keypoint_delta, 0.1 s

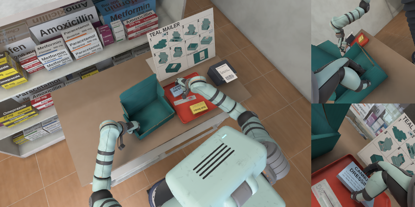R 144 958 542, 0 100 0, -52 0 86, 54, tips 13 8 105, 18 74 105, 3 74 105. L -107 942 286, 3 100 2, -79 3 -62, 5, tips 13 -29 104, 19 -45 105, 3 -46 105. Base. Camera 1719, 0 91 42, 100 0 0

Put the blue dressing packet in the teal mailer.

R483465476493500512508500486t500509500i500495500m500496500 L500501500504499503497499497t503483494i498509496m500507496 B500500500
